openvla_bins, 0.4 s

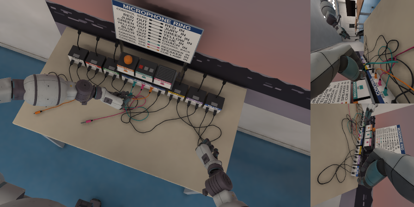R 272 210 1289, 49 -19 85, -65 -73 21, 11, tips 21 35 153, 23 80 155, 9 54 92. L -144 -42 1425, 57 -32 76, -72 -64 28, 0, tips 20 -44 153, 24 -71 156, 9 -56 78. Base. Camera 1477, 7 -34 -94

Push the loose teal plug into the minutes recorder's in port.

128 128 128 128 128 128 23 128 128 128 128 128 128 128 128 128 154 104 128 131 110 79 0 128 128 128 128 128 128 128 128 128 128 128 128
